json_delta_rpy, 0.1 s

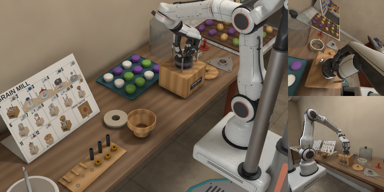R 506 -173 195, 1 1 -100, -28 -96 -1, 16, tips 21 48 176, 34 86 178, 8 86 177, -14 57 88, -30 57 79. Base. Camera -419 1211 1275, 50 -59 -63, -76 -65 1

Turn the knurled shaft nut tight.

{"arm": {"position": {"x": 0.5, "y": 0.2, "z": -0.1}, "rotation": {"roll": 0.0, "pitch": 0.1, "yaw": -10.8}, "grip": 0.01, "ring": {"ring_x": 0.1, "ring_y": 0.6, "ring_z": -1.4}, "little": {"little_x": -0.4, "little_y": 0.4, "little_z": -1.3}}}
